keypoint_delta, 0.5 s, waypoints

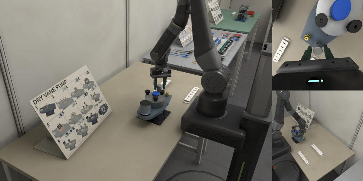R 146 676 1271, 0 100 0, -97 0 -24, 42. Base. Camera 799, 1 48 88, 100 -1 0

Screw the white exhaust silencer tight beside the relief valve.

R500500499465500515533500487 B500500500
